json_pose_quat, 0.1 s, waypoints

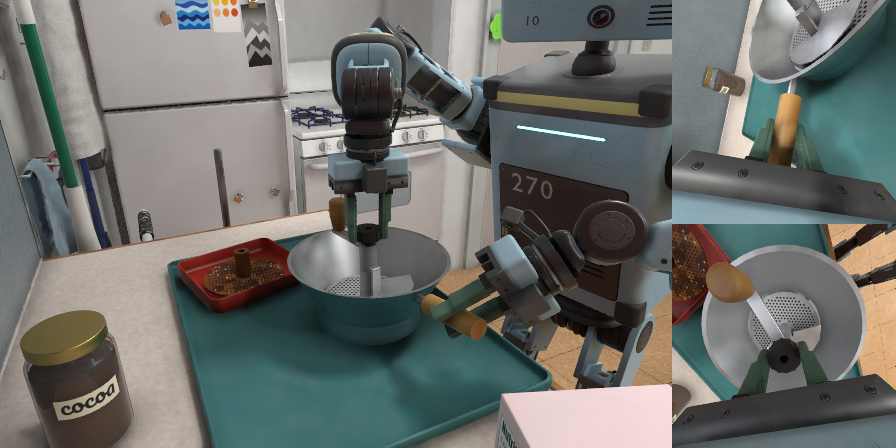R 515 -51 156, 0 0 -100, -93 37 0, 39. L 533 138 102, 63 -52 -58, -61 13 -78, 27. Base. Camera 924 477 439, -51 -77 -37, -83 56 -3
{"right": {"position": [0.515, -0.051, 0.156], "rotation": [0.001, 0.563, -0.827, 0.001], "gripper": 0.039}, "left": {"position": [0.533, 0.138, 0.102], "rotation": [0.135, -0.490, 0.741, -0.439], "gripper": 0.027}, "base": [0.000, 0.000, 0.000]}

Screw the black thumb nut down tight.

{"right": {"position": [0.515, -0.051, 0.154], "rotation": [-0.004, 0.636, -0.772, 0.002], "gripper": 0.049}, "left": {"rotation": [0.138, -0.494, 0.739, -0.438], "gripper": 0.000}, "base": [0.000, 0.001, 0.000]}
